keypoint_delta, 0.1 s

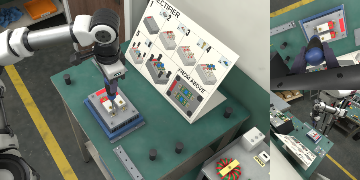R -73 669 523, -1 100 1, -47 -1 88, 33. Base. Camera 906, 0 80 60, 100 0 0

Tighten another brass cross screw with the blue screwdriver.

R500495500502500511498500486 B500500500
